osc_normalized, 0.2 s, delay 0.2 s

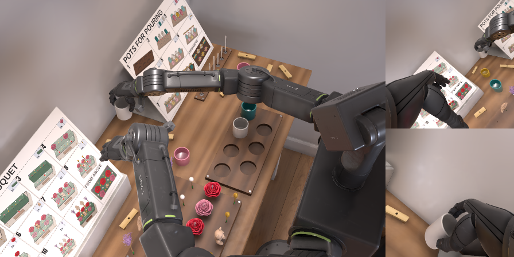R 760 -165 923, 21 0 -98, 98 -1 21, 47, tips 13 9 105, 20 69 105, 5 69 105, -8 34 49, -18 34 44. L 542 119 1132, 0 0 -100, -99 17 0, 81, tips 13 10 103, 18 -89 104, 3 -90 105, -11 -90 102, -24 -88 86. Base. Camera 148 532 1993, 27 -53 -81, -91 -41 -4

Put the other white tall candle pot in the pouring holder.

[-0.234, -0.020, 0.133, -0.005, 0.004, 0.137, 0.24, 0.007, 0.050, -0.019, 0.001, -0.031, -0.008, 0.000, -0.025, -0.009, -0.006, 0.004, -0.007, -0.001, 0.006, -0.002, 0.000, 0.000, 0.000, 0.000, 0.000, 0.000, -1.00, 0.000, 0.000, 0.000, 0.000, 0.000, 0.000, 0.000, 0.000, 0.000, 0.000, 0.000, 0.000, 0.000, 0.000, 0.000, 0.000, 0.000, 0.000]
